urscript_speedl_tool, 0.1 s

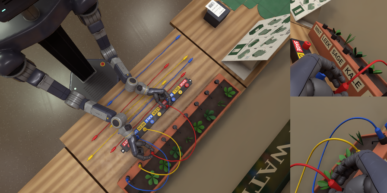R 46 948 -105, 93 25 -27, -27 -6 -96, 14, tips 17 31 124, 24 62 126, 6 60 125, -10 43 56, -22 42 50. L 141 1004 157, 52 26 -81, -85 8 -52, 14, tips 16 -33 125, 23 -63 125, 7 -61 126, -10 -43 56, -22 -41 51. Base. Camera 1932, 2 98 20, 100 -2 0

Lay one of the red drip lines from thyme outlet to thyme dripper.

speedl(in_tool([0.035, 0.003, -0.002, 0.05, -1.11, 0.03]), a=5) # right
rq_move(206) # right
set_thumb([0.000, 0.000, 0.000]) # right
set_index([0.000, 0.000, 0.000]) # right
set_middle([0.000, 0.000, 0.000]) # right
set_ring([0.000, 0.000, 0.000]) # right
set_little([0.000, 0.000, 0.000]) # right
speedl(in_tool([0.034, -0.005, -0.006, -0.12, -1.08, -0.12]), a=5) # left
rq_move(203) # left
set_thumb([0.000, 0.000, 0.000]) # left
set_index([0.000, 0.000, 0.000]) # left
set_middle([0.000, 0.000, 0.000]) # left
set_ring([0.000, 0.000, 0.000]) # left
set_little([0.000, 0.000, 0.000]) # left
set_base([0.000, 0.000, 0.00])
